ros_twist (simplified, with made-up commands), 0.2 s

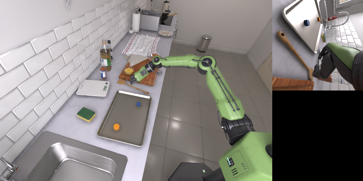R 594 -538 65, 59 -35 -73, 51 86 1, 12, tips 17 28 106, 18 67 108, 6 43 74, -10 40 66. Camera 578 220 698, -1 -72 -69, -100 -4 6

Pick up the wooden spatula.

twist: {linear: {x: -0.001, y: -0.002, z: -0.099}, angular: {x: 0.00, y: 0.00, z: 0.00}}
gripper: {position: 0.012}
thumb: {thumb_x: 0.000, thumb_y: 0.000, thumb_z: 0.000}
index: {index_x: 0.000, index_y: 0.000, index_z: 0.000}
middle: {middle_x: 0.000, middle_y: 0.000, middle_z: 0.000}
ring: {ring_x: 0.000, ring_y: 0.000, ring_z: 0.000}
